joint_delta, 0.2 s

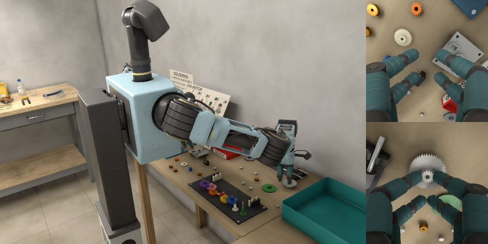R joints 62 22 -77 65 -114 80 1, 550 -136 35, 0 0 -100, -76 -65 0, 11, tips 19 -13 131, 19 14 131, -19 8 129, -19 -9 128. L joints 96 77 -122 131 -107 69 97, 338 278 91, 0 -1 -100, 76 64 0, 20, tips 18 18 131, 19 -18 131, -19 -18 131, -19 18 131. Torso joints 798. Base. Camera -250 -930 727, 39 85 -36, 89 -45 -8

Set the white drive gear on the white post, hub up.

R485581499680495535592489t500504499i500493498m500500500r500500500 L500501500501499500501501t500500500i500500500m500500500r500500500 B500500500
